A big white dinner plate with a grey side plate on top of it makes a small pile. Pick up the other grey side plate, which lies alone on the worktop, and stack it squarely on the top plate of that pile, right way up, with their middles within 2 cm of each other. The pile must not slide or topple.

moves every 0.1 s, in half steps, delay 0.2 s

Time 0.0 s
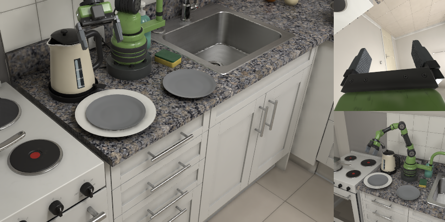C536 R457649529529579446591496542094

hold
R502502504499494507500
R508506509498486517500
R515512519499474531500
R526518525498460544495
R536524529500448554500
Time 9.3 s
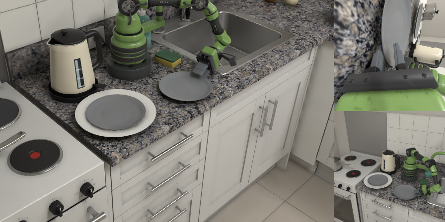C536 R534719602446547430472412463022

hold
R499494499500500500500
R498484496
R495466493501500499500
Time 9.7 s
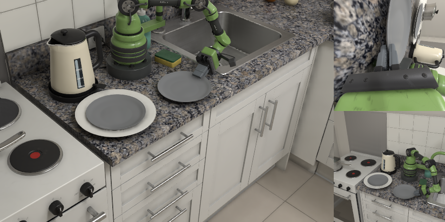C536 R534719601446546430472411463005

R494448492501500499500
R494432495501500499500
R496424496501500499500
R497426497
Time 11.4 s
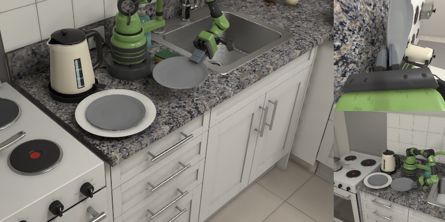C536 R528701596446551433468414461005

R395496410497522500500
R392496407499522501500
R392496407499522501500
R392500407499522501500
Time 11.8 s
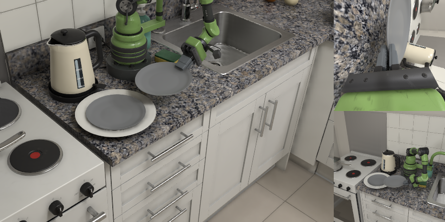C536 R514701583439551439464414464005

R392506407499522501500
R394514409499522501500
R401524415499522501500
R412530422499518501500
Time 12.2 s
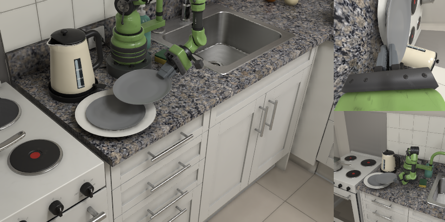C536 R498701568433552447459414468005

R427536435499516501500
R442538448499512501500
R460538464
R476534476
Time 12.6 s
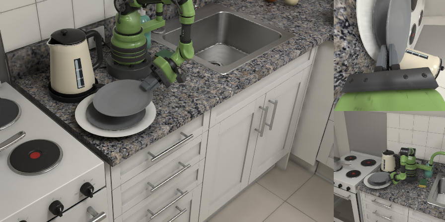C536 R484706556428552454456415472005

R486528485497502503500
R494520492
R497512497
hold
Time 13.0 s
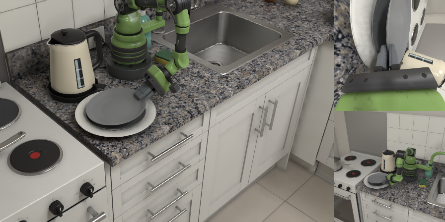C536 R480712553427552456456415473005

hold
hold
hold
R500500500500500500513
hold
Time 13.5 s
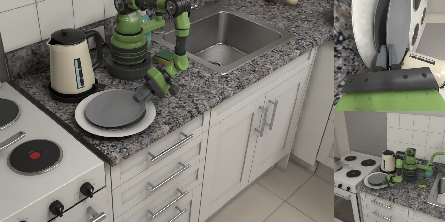C536 R480713552427552456456414473005

hold
hold
R499500499504500493500
R500500500512500481500
R500500500518500468500
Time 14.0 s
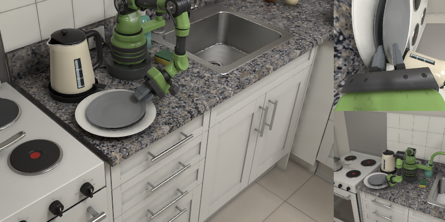C536 R480713552427552456455415473018

R501500501525502460500
R504502504526500456500
R507502504527500454500
R510504506527500454500
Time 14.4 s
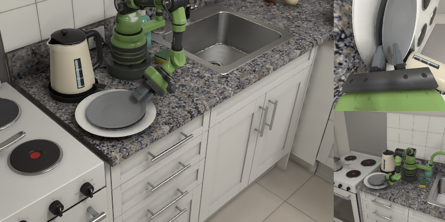C536 R480713552434564460445423467018

R515504508524500457500
R519502512523500462500
R525496514519500466500
R528484517515500474500
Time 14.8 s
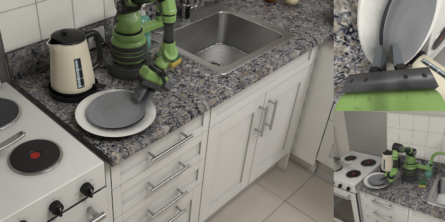C536 R481714553452583471429444457018

R531466517
R532442518505500491540
R534416519503500497540
R534402522501500499540
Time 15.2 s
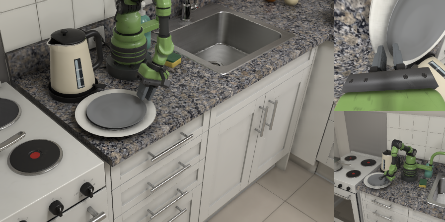C536 R485712556466592479421460453018

R534400522501500499540
R527420518501500499526
R518450513
hold
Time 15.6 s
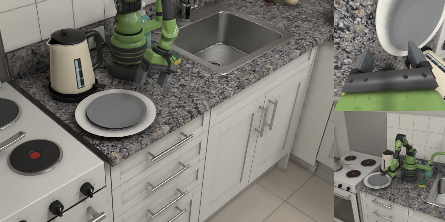C536 R490698558467592480421461453089

hold
hold
hold
hold
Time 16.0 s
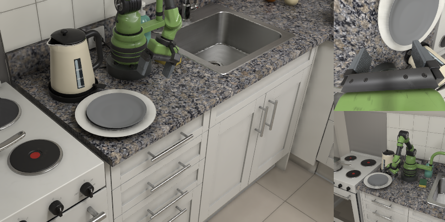C536 R492692560467592480421462453094

hold
hold
hold
hold
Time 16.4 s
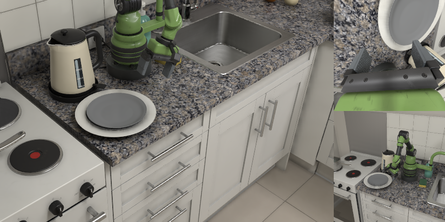C536 R493692560467592480421462453094

hold
hold
hold
hold
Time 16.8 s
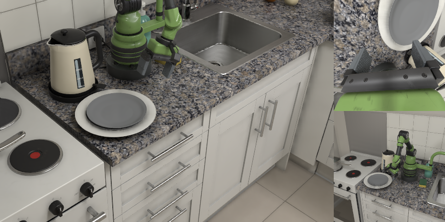C536 R492692560467592480421462453094

done
